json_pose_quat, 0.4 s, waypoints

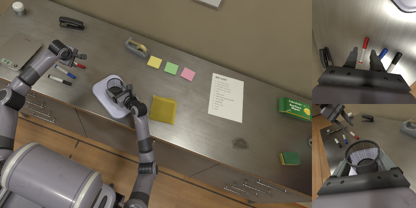R 603 47 92, 49 79 -36, 85 -53 0, 79. L 670 302 92, 41 -2 -91, -91 -2 -41, 38. Camera 87 -186 1089, 46 0 -89, 32 -93 16
{"right": {"position": [0.603, 0.047, 0.092], "rotation": [0.277, -0.720, -0.399, -0.495], "gripper": 0.079}, "left": {"position": [0.670, 0.302, 0.092], "rotation": [0.140, -0.697, 0.686, -0.154], "gripper": 0.038}}

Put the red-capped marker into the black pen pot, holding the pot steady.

{"right": {"position": [0.603, 0.047, 0.079], "rotation": [0.279, -0.720, -0.399, -0.494], "gripper": 0.074}}
